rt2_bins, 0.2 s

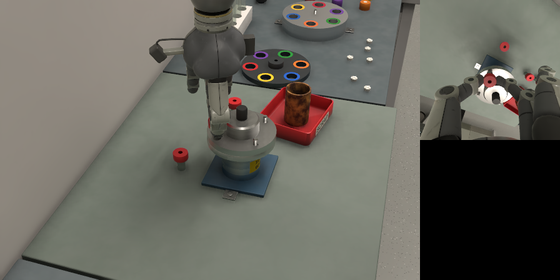R 582 -60 144, 0 0 -100, 42 -91 0, 22, tips 0 -24 175, 30 107 171, 0 21 177, -30 96 175. Camera 325 706 711, 26 -75 -61, -95 -31 -2

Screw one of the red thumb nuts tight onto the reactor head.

0 128 128 129 128 128 128 242 128 119 133 128 128 128 128 141 137 128 128 128
